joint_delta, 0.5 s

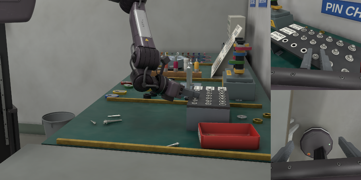R joints -8 1 -2 112 3 -104 24, 404 -215 1004, 0 0 -100, -41 -91 0, 110. L joints 53 60 -97 79 -61 -82 14, 431 585 1010, 24 92 -31, 97 -25 -1, 18. Torso joints 946. Base. Camera 1348 -226 1311, -83 51 -23, 53 85 -1

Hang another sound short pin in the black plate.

L513596553656404607500509 B500500500
